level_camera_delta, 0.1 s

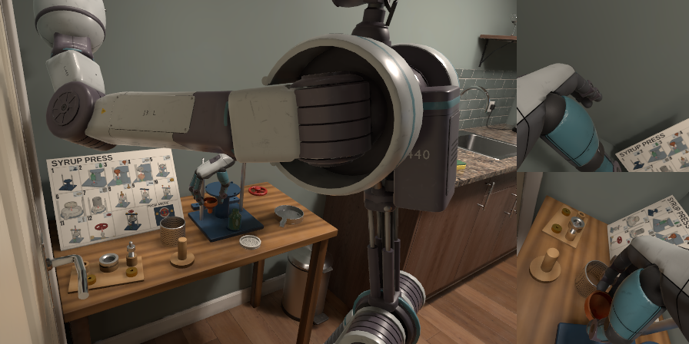R -124 541 1075, -2 100 2, -97 -1 -22, 44, tips 22 21 153, 30 86 155, 5 85 154. L -514 88 1067, 0 100 0, 56 0 -83, 119, tips 21 14 152, 30 -130 154, 6 -130 154. Base. Camera 705, 3 37 93, 100 -8 0

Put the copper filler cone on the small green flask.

R548503534499492498485t501512498i500493498m500495498 L500500500500500500500t500500500 B500500500
